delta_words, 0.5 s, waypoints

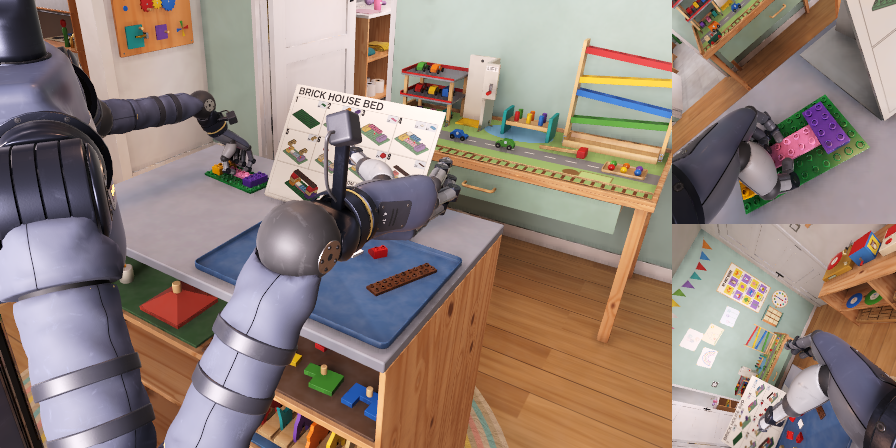R 76 247 622, 0 -3 100, 98 19 1, 96, tips 15 -12 123, 21 106 124, 4 106 125, -13 107 122, -28 104 102. L -263 630 1455, -1 97 -22, -67 -18 -73, 15, tips 19 -27 107, 17 -67 110, 6 -45 63, -10 -43 56, -22 -42 50. Base. Camera 1421, 1 47 88, 100 -2 0

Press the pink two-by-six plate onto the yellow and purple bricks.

R right 0 L down 7 near 1 tipaway 0 close 14t501485491i502514495m500501500r500500500l500500500 B500500500
